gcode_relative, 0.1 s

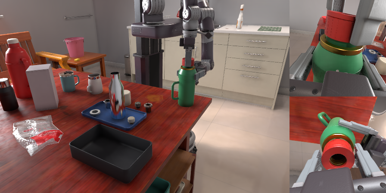R 359 -281 971, -1 0 -100, -50 86 0, 69. L 359 -282 906, 3 -100 0, -100 -3 0, 90. Base. Camera 894 -1172 1252, -62 66 -41, 74 67 -3

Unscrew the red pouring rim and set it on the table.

T1 G91 G1 X0.0 Y0.0 Z0.0 A0.1 B0.0 C-5.5 S68.8
T2 G91 G1 X0.0 Y0.0 Z0.0 A0.0 B0.0 C0.0 S79.0
